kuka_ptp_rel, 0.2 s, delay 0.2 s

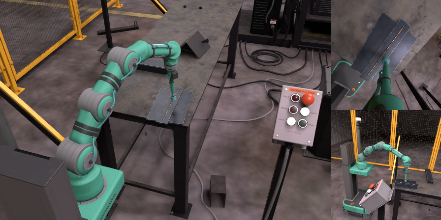R joints 12 46 6 63 -20 71 101, 759 -144 63, 8 -2 -100, 74 -67 7, 40. Torso joints 524. Camera -636 -611 1145, 74 27 -62, 33 -94 -3

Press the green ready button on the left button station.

PTP_REL {A1 2.18, A2 -8.21, A3 2.25, A4 7.30, A5 1.91, A6 -7.59, A7 3.50}
